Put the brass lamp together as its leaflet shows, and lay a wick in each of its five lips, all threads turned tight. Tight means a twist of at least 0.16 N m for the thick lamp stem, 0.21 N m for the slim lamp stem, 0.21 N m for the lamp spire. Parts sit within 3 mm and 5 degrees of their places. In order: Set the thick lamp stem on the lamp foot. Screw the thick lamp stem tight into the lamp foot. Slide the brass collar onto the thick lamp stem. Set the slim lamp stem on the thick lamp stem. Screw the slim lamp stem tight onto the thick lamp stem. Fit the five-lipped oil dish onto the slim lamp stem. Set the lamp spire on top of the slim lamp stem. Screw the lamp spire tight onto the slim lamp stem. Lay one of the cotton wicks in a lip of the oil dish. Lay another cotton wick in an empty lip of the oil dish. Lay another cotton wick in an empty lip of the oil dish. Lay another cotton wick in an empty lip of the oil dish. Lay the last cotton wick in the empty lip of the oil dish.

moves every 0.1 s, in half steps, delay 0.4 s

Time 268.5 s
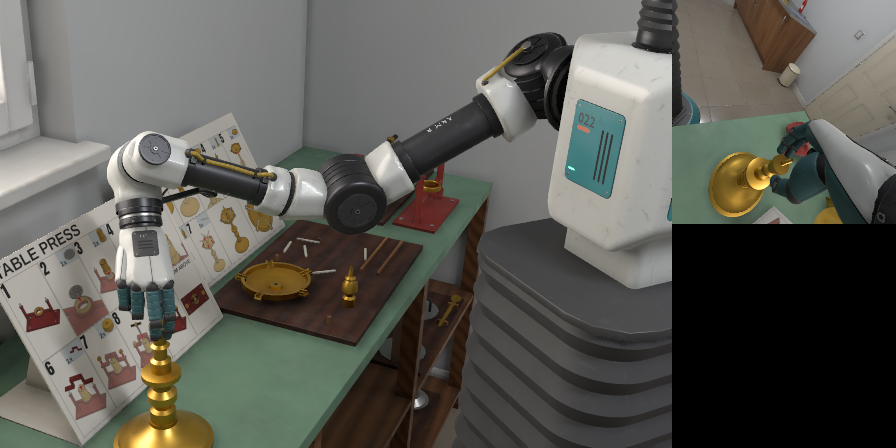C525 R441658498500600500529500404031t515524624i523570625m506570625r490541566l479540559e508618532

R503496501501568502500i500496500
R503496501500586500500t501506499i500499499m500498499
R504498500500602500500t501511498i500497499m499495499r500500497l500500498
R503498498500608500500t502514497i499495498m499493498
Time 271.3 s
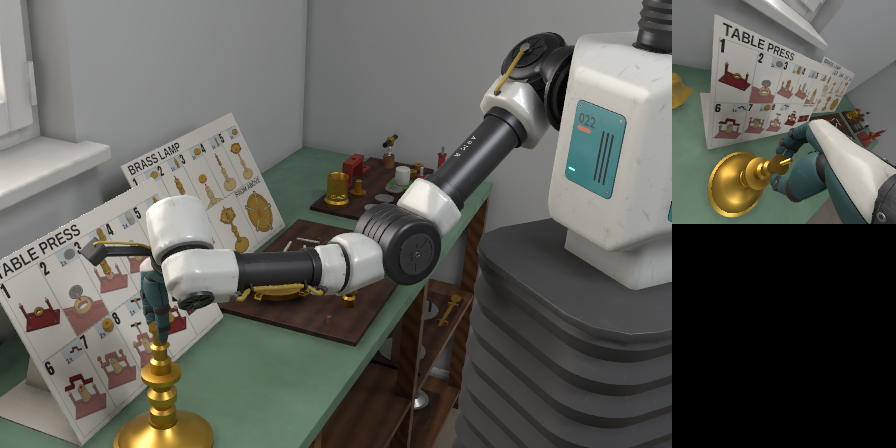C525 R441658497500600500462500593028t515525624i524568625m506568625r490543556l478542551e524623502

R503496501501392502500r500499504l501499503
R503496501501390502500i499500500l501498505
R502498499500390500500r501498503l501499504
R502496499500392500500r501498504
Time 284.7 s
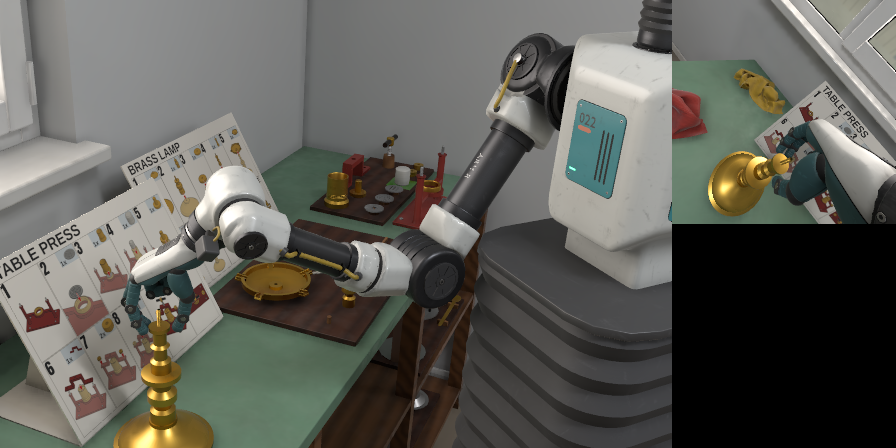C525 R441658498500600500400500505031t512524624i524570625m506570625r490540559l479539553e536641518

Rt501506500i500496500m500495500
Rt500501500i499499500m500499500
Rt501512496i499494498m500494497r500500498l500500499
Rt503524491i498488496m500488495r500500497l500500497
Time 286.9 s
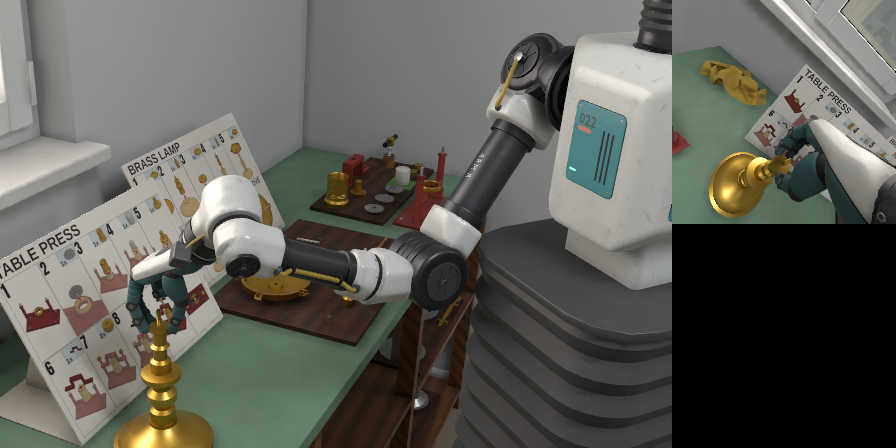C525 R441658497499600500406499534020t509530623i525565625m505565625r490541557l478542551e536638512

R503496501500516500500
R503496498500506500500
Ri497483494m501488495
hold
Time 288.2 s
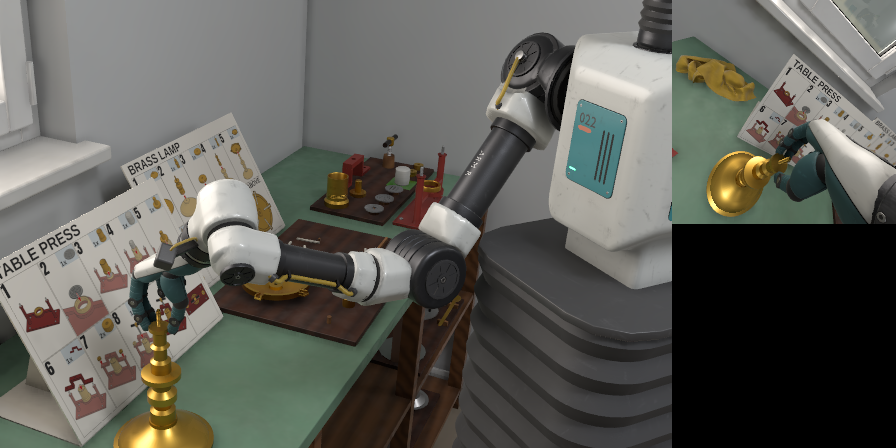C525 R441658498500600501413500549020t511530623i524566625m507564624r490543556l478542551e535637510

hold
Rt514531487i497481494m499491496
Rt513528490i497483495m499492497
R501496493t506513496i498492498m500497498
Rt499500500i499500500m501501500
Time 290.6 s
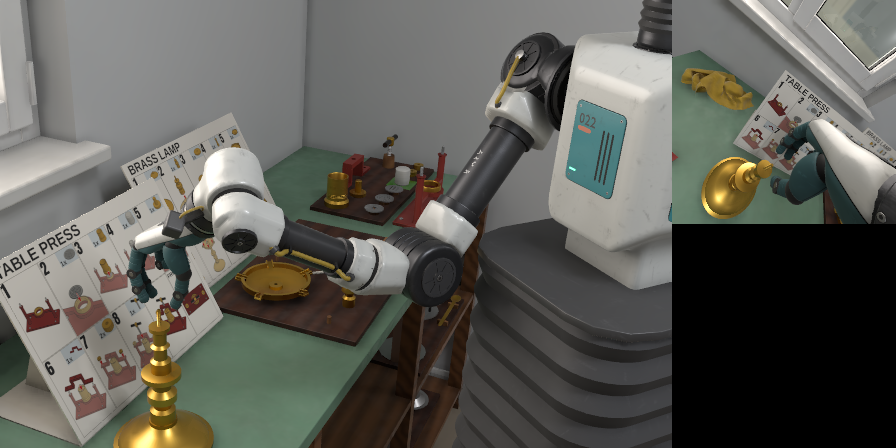C525 R442648500496600502409496542031t514523624i524570625m506569625r490541560l478540555e534637510

R511566533502470515500r500500502
R511566533500472516500l501499502
R511566533500472516500l501500501
R511564533499472514500l501500501
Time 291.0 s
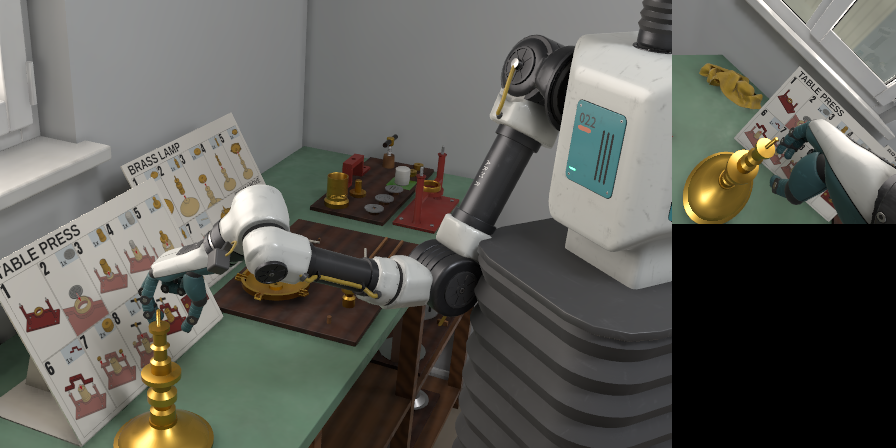C525 R443663507486599503403485520032t515523624i524570625m506570625r490541564l478540557e546647523

R509556529498474513500
R508544523500480512500
R507536517500484509500
R505520509498490505500
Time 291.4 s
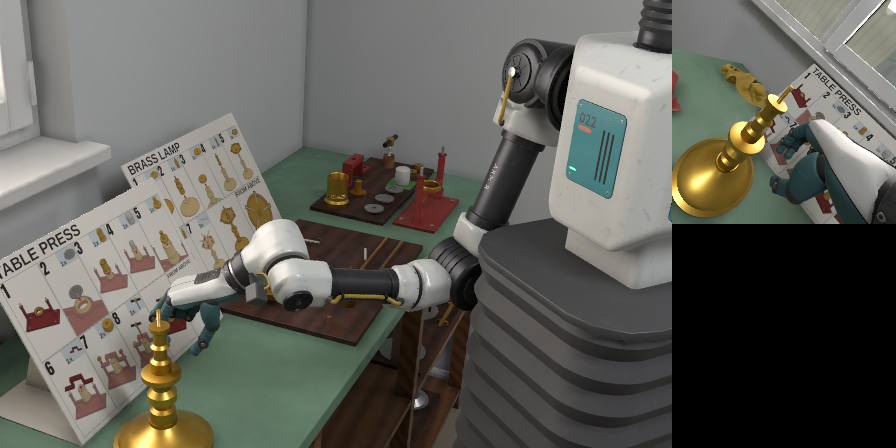C525 R445678515474597500403474498032t515523624i524570625m506570625r490541566l479539559e556652539

hold
hold
hold
hold
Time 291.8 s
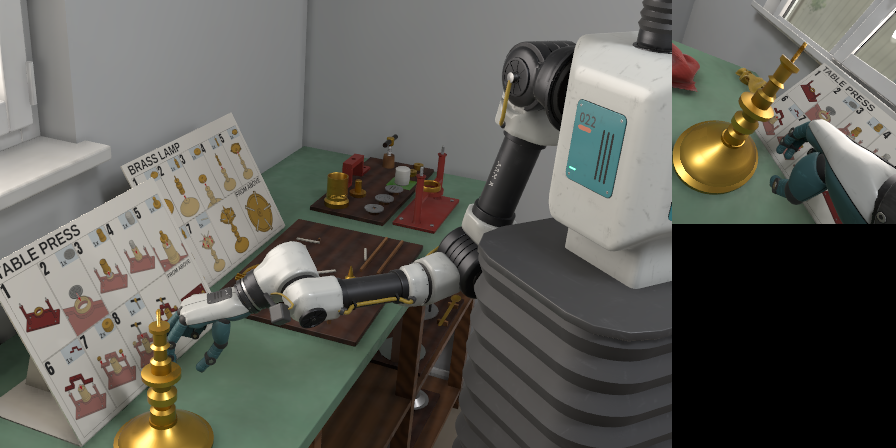C525 R446689520467594494407466483032t515523624i524570625m506570625r490541566l479539559e561653550

hold
R498498497
hold
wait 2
B499499499
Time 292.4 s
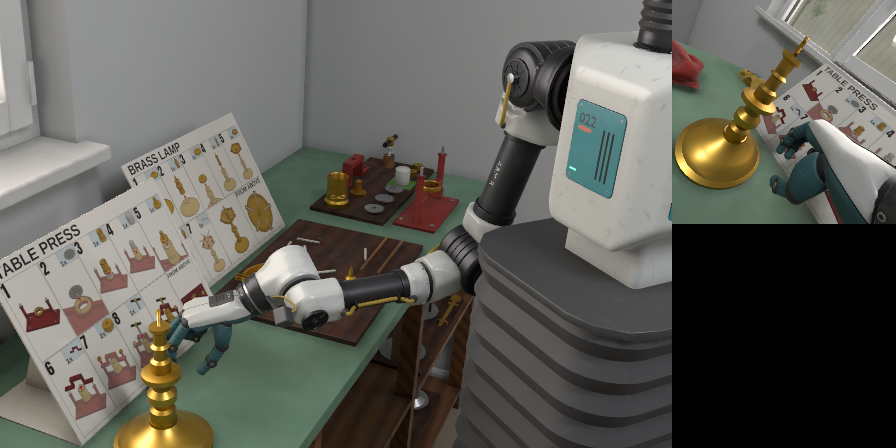C525 R447690520466594493408466482032t515523624i524570625m506570625r490541566l479539559e561653551

B496496492
B491490482
R504496503 B485484471
B479478462
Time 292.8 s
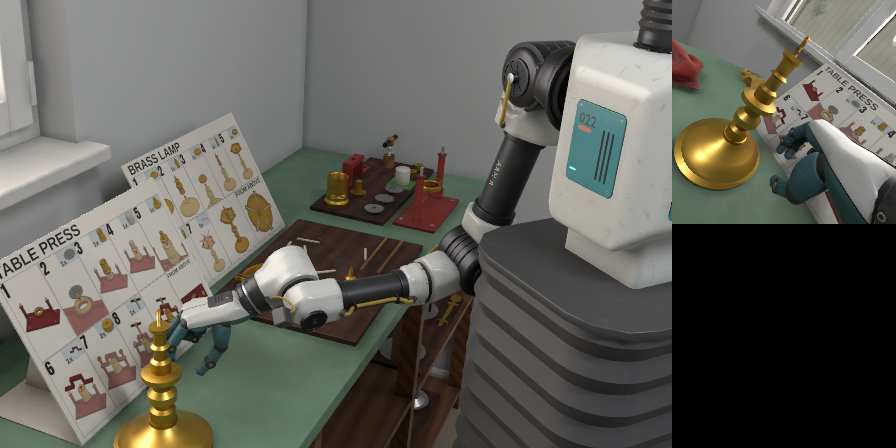C525 R446690520466594493408466482032t515523624i524570625m506570625r490541566l479539559e561653551

B475475455
B472472450
B471472449
B472473449
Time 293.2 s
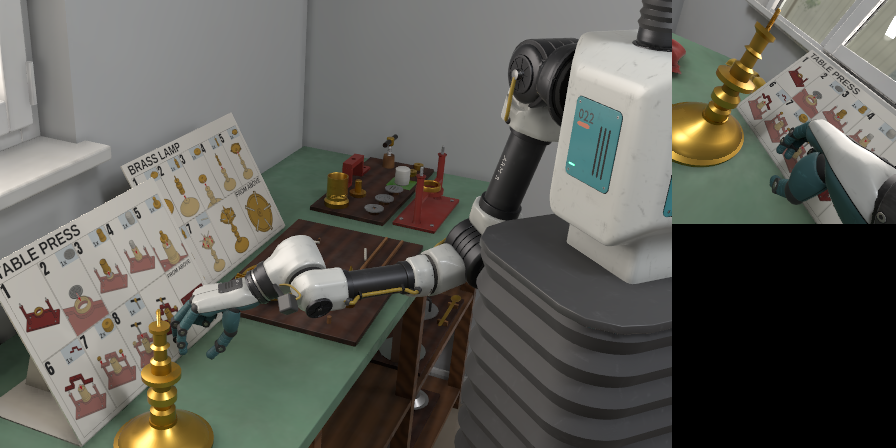C525 R450690536466594496407466488032t515523624i524570625m506570625r490541566l479539559e565653558

B474475452
B478477459
B482481467
B488487477
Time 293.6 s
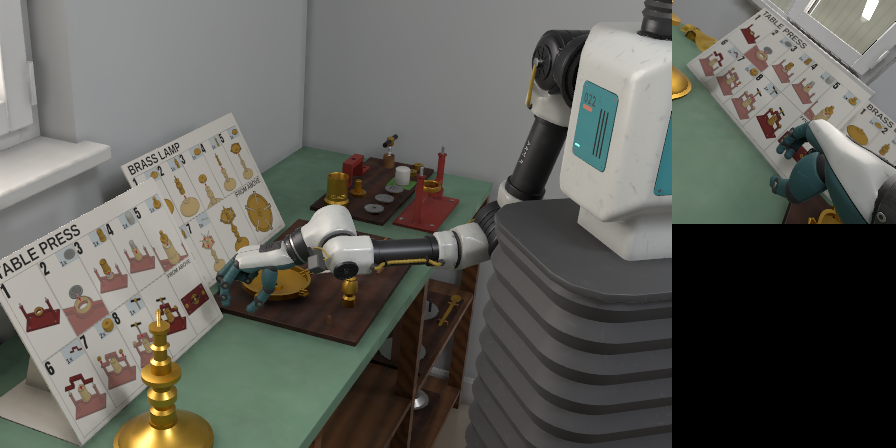C525 R463690576466594500406466503032t515523624i524570625m506570625r490541566l479539559e580653578

B494494487
hold
hold
hold
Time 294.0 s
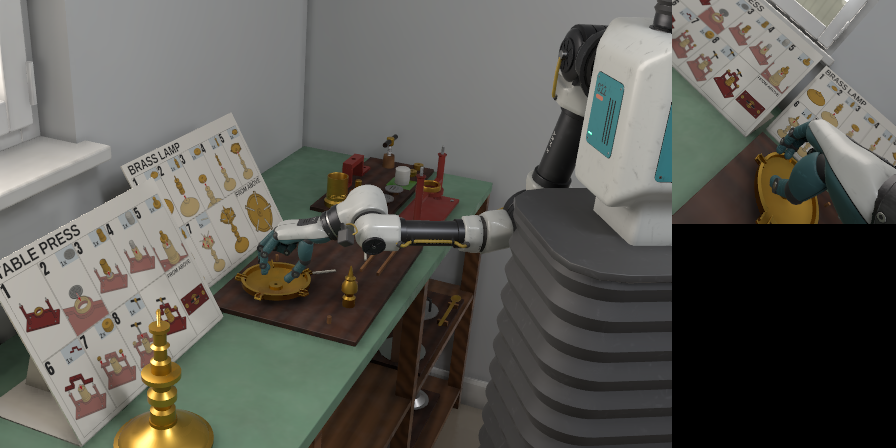C525 R478690604466594504407465514032t515523624i524570625m506570625r490541566l479539559e595653593

hold
hold
hold
hold
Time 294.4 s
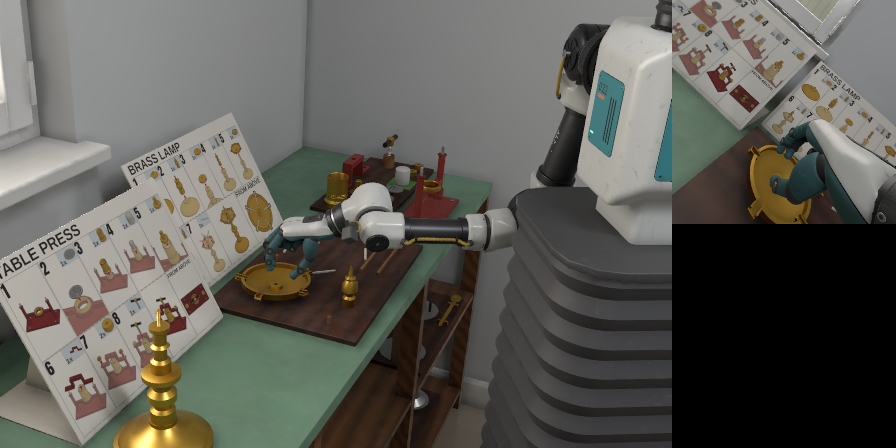C525 R479690605466594505407466515032t515523624i524570625m506570625r490541566l479539559e597653595

hold
hold
R497496506501494502500
R495496516501486506500
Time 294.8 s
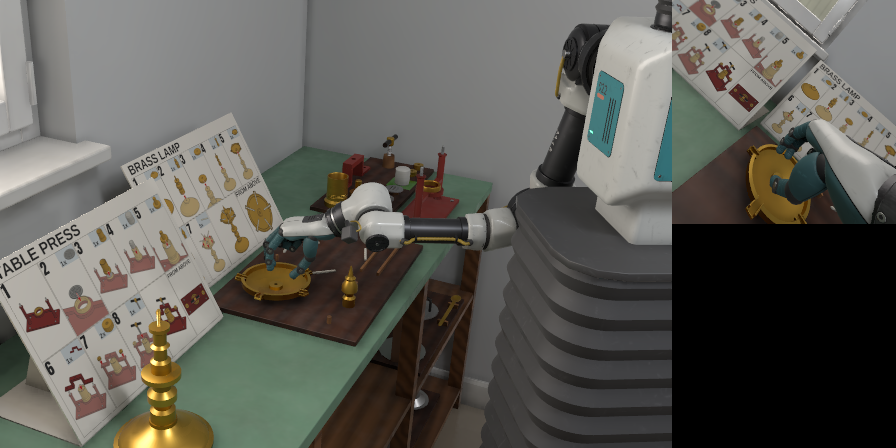C525 R479690606466594505407466515032t515523624i524570625m506570625r490541566l479539559e597653596

R494496526501480511500
R493494529501474513500
R497492531501472513500
R500492532499470514500
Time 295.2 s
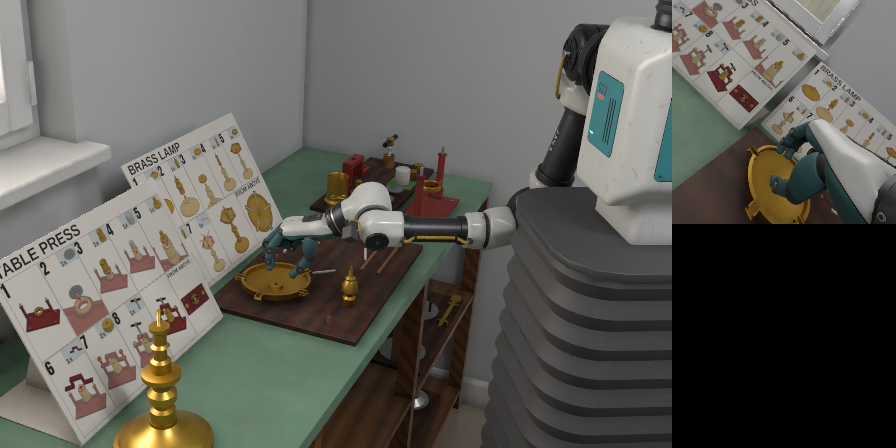C525 R478690607465593504407465512032t515523624i524570625m506570625r490541566l479539559e597653597

R503492530499472514500
R508494526498476513500
R511496519499478510500
R513494515498480508500
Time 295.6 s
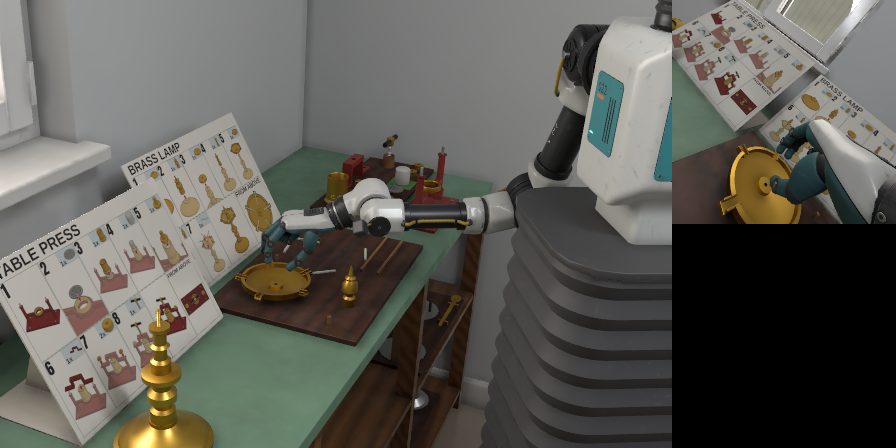C525 R477689614456590497410456494032t515523624i524570625m506570625r490541566l479539559e599650608

R517494513497482506500
R519494510497484506500
R519496510497484506500
R521496509497484506500
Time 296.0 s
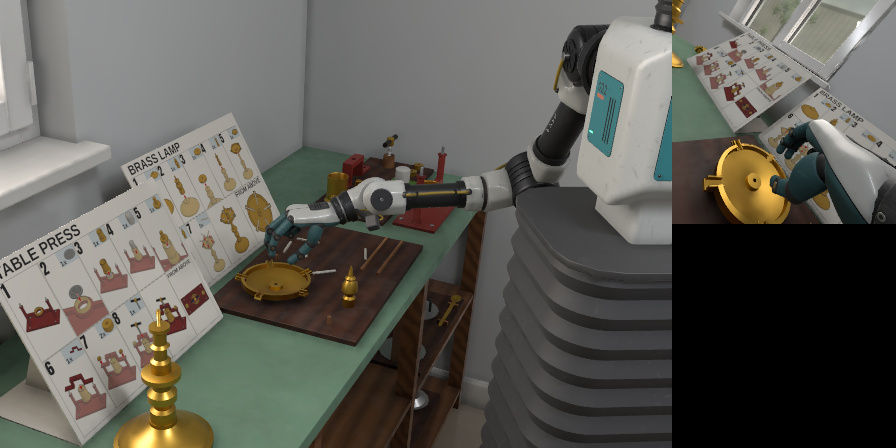C525 R478688619449585488417448479032t515523624i524570625m506570625r490541566l479539559e600644622

R525494507497484506500
R527492508497484506500
R527492508497484506500
R527500508495482507500
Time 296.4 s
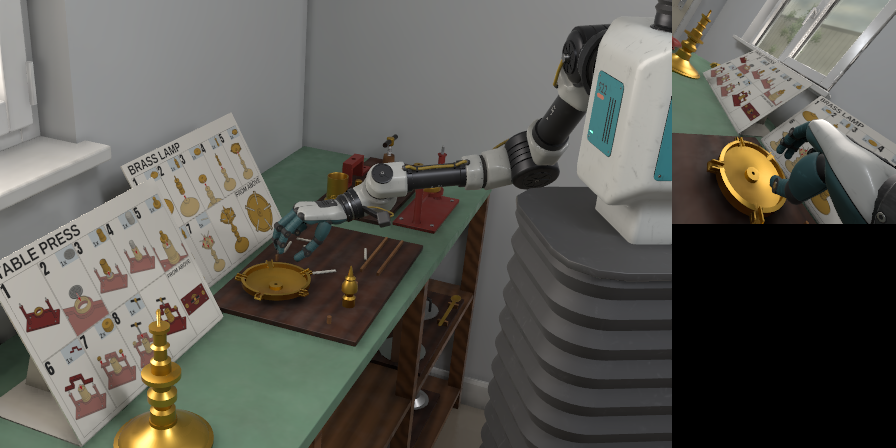C525 R482688622447582480423443471032t515523624i524570625m506570625r490541566l479539559e601636633

R527516508495482507500
R522526506497488506500
R512528500497494504500
R503520498
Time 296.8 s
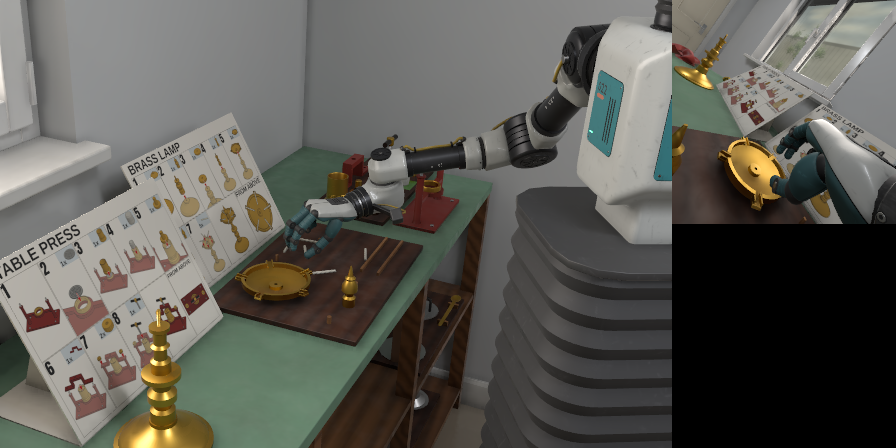C525 R488688624446579472430439463032t515523624i524570625m506570625r490541566l479539559e601629641

R500508496
R501500497
hold
hold
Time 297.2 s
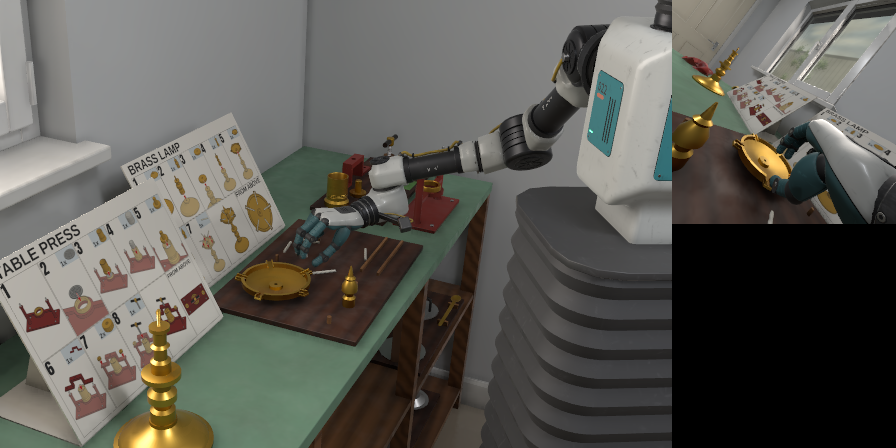C525 R492693625445576466435435460032t515523624i524570625m506570625r490541566l479539559e598629640

R501506502t500502500i499498500m500499500
R502516503500498500500t501512498i499493499m500494499r500500498l500500499
R501522502t501504500i499497500m500498500r500499500l500499500
R499522498t501515496i499492498m500492497r500500498l500500498
R498516497t500501500i500499500m500499500r500500501l500500501
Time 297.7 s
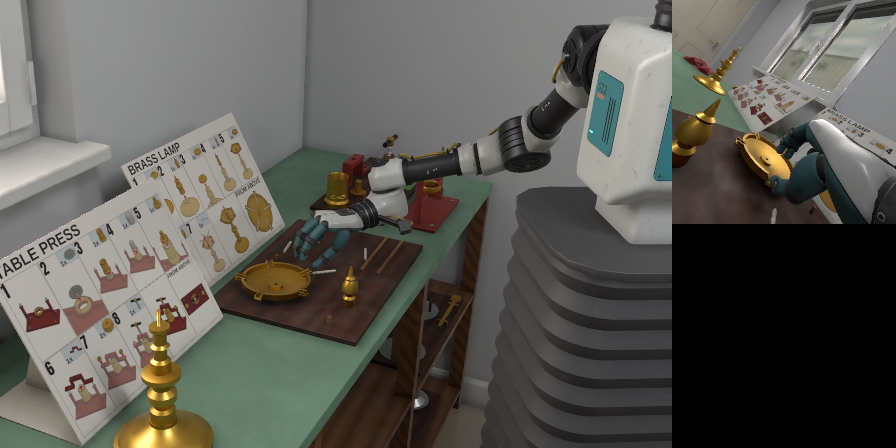C525 R492694625445576466435435460032t515523624i524570625m506570625r490541566l479539559e597630639

R496510493t500502500i500498500m500498500r500500499l500500499
R492506491t499492503i501504501m500503502r500500501l500500501
R491502492t499492502l500500501
R492498493t500493502
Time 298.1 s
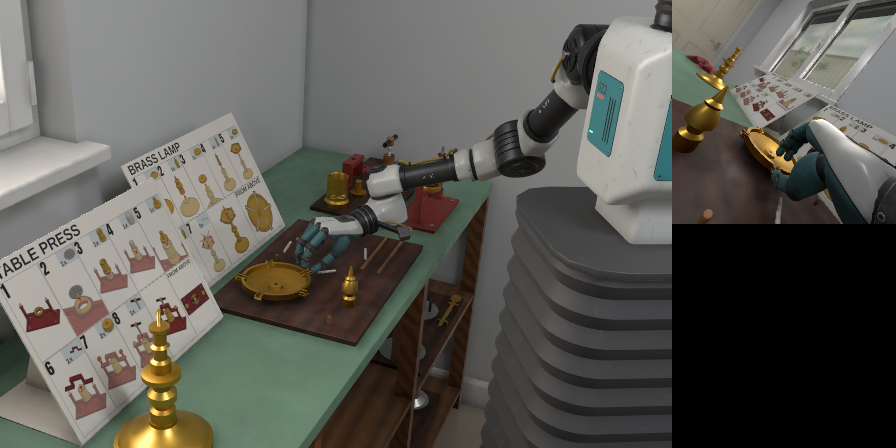C525 R492699626445576466435435459019t516531623i523565625m506566624r490540565l479539559e594632636

R494496494t500498500
hold
hold
hold
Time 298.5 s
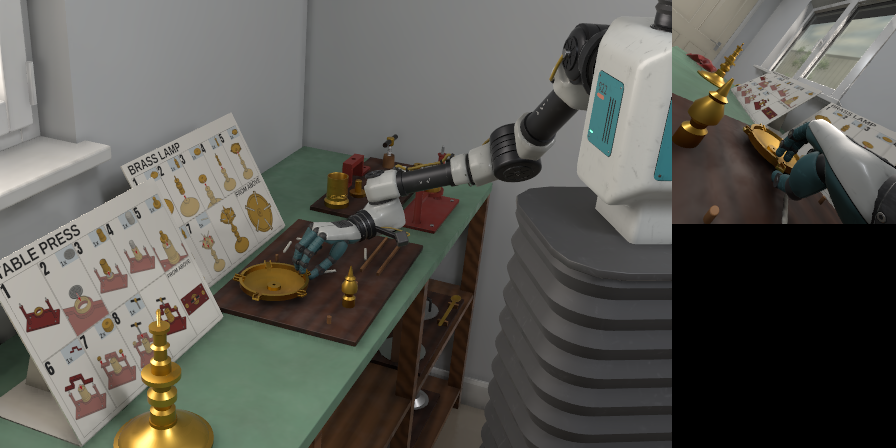C525 R491701625445576466436435459022t515529624i524565625m506566625r490540565l479539559e592634634

R500498500t500506500i500496500m500495500
hold
R501500497i500496500m500495500
R503500496t501500500i500495500m500495500
Rt500499500m500499500
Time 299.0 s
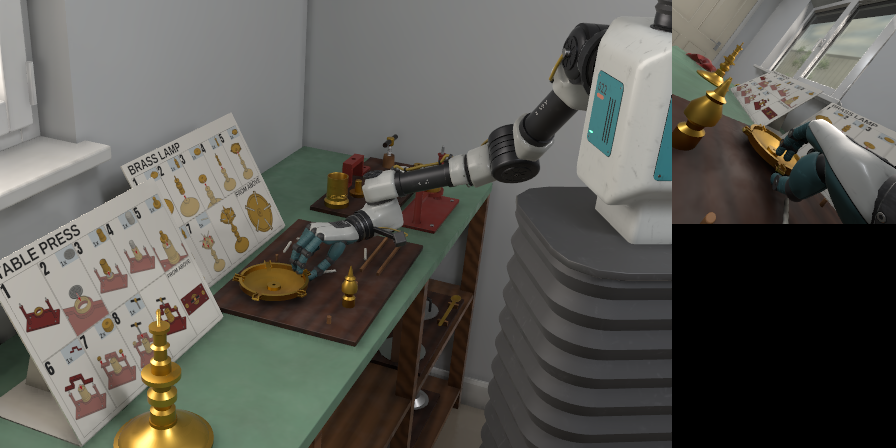C525 R490701625445576466435435459025t515527624i524566625m506566625r490540566l479539560e592634634

R502500499t500503499i500499500m500498499
R503500501t501508498i499498499m500497498r500500499l500500499
R504500500t501512497i499496498m500495497r500500497l501500497
Rt501511497i499495498m500494497
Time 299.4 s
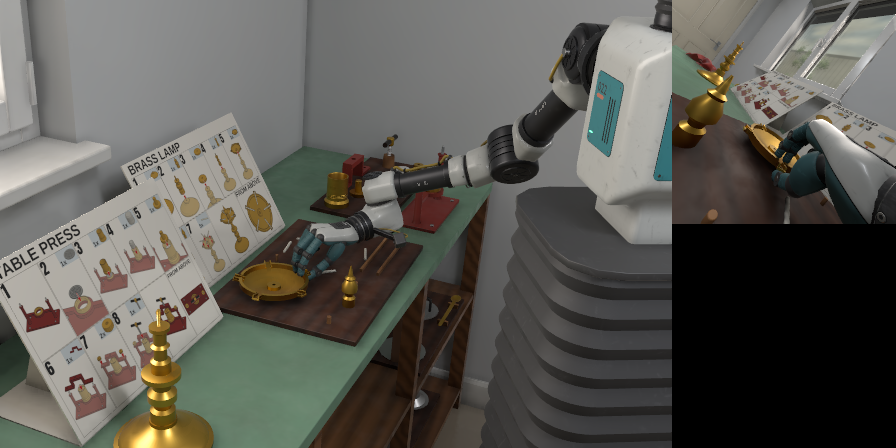C525 R490701625445576466436435459016t515531625i524562626m506561626r490540566l479539560e591634633

R502498499i499494498r500500497
Rt500508498m499493498r500500497l501500498
Rl500500498
R501496497501500497500r500500497l500500498
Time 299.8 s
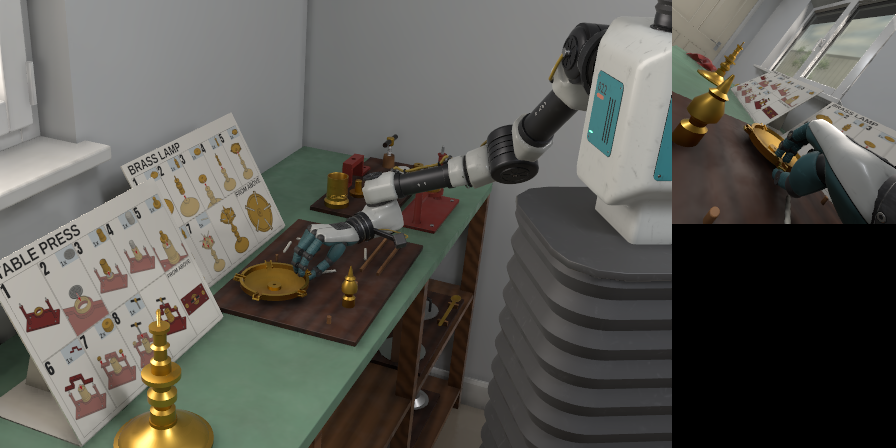C525 R490702625445576465436435459013t515533624i524562625m507562625r490540565l479539559e591634633

R499492498503500494500t501509497r500500497l500500498
R498486497505500493500
R495480496508500489500i499496499m500495498r499501497l500501498
R493472492510500485500
R490466490511500482500
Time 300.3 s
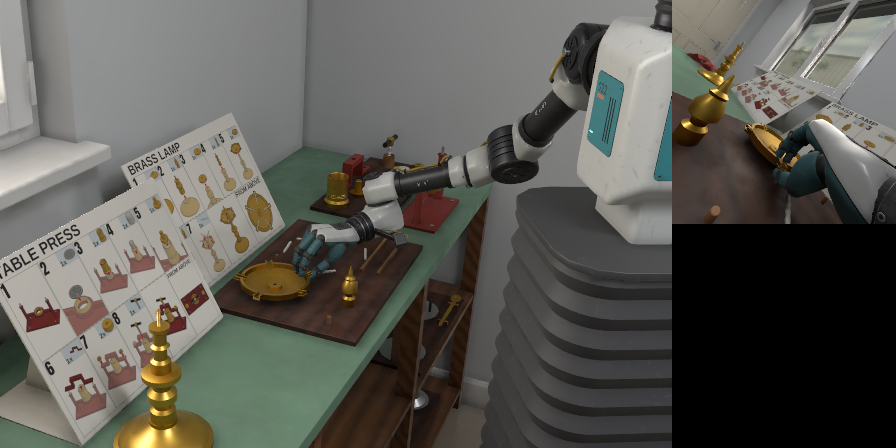C525 R490702625446577466435436459012t515534624i523561625m506561625r491540561l479539555e591634633

R486462487513500481500i500496499r500501499l500501499
R483456487513500481500
R480452484513500479500
R476450481513500479500t500508498m500495498r500501499l500501499
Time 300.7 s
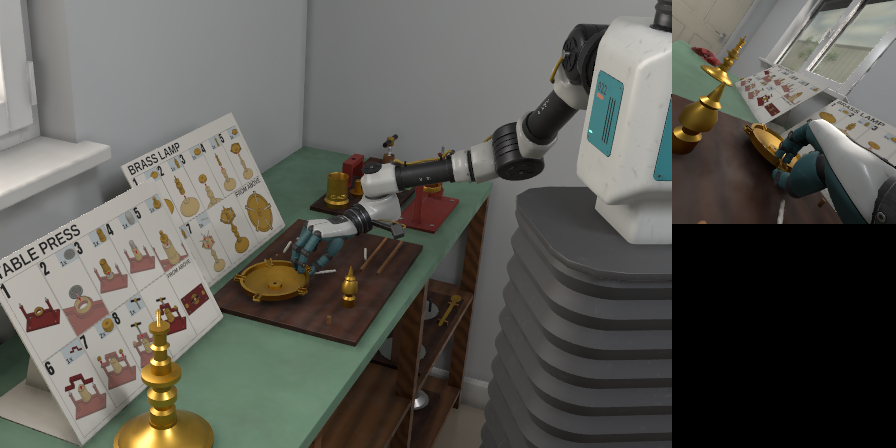C525 R489699625452582470430443456012t515533624i523561625m506560625r490541557l479540553e595633636

R470446480513502481500
R468446479513502481500
R464450477514500480500
R460454474513500479500t500509498i500496499r500501500
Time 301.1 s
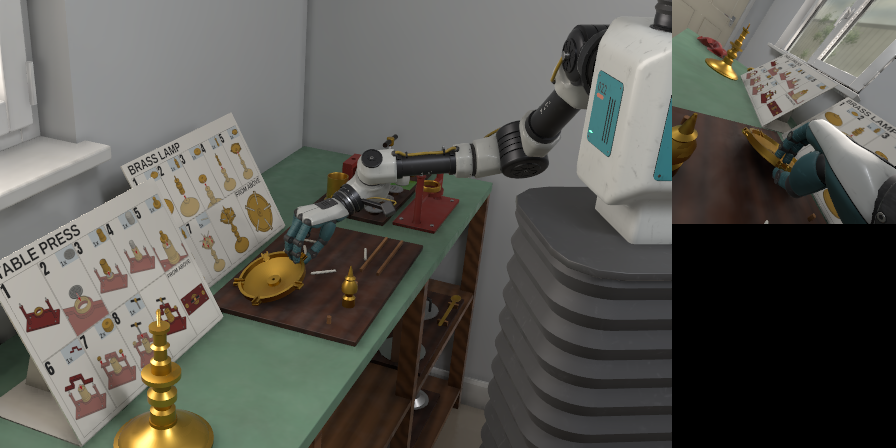C525 R486691622465591477424458451010t515535623i523560625m506559625r490542557l478541552e596633636

R459460472512500480500
R456466470513500481500
R455470468513500481500t501510497i499497499
R455474468513500481500i499498499
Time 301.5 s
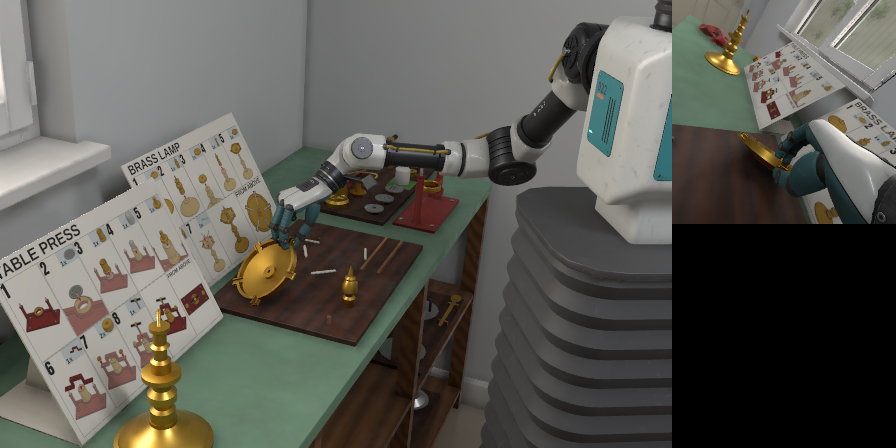C525 R480681619478597486419474448009t515535624i523559625m507559625r490542556l478542551e588635631

R457480469512500484500t501511497i499497499m499496499
R464484472509500488500
R471490477507500492500
R483494487t501509497i500496499m500495498
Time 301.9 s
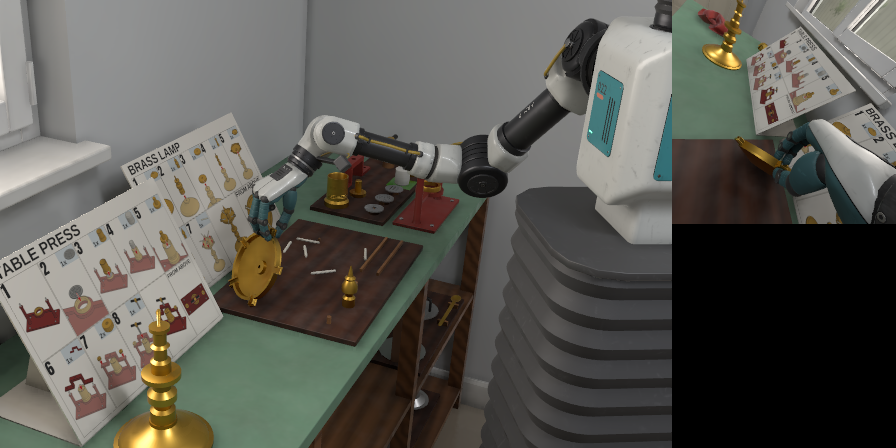C525 R471674613493600495416491447009t515535624i524558625m507558624r490543556l478542551e572636618

R493498492
R500498496500500500500
hold
hold
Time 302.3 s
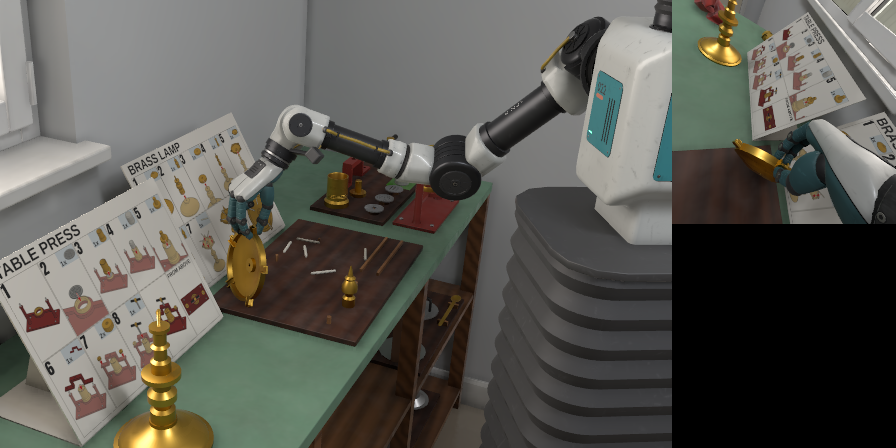C525 R463671608503600502416503446008t514536624i523559625m506559625r490543556l478542551e558633607

R505502497t501507498i499497499m500496498
R505504497t501502500i500499500m500499500
R505510497t501499500i500502500m500501500
R505516497t501497500i500504500m500504500
